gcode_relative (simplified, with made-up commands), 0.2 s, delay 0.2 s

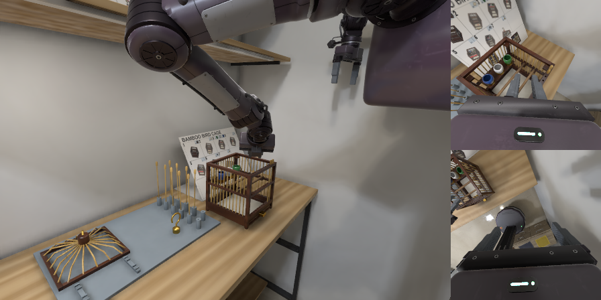R 438 -313 528, 0 0 -100, 0 -100 0, 110. L 500 50 256, 61 -45 -65, -60 -80 -1, 24. Base. Camera -112 544 487, 83 -50 -27, -51 -86 4

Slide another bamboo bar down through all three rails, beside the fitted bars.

T2 G91 G1 X8.9 Y43.3 Z1.9 A0.0 B0.1 C2.7 S23.8
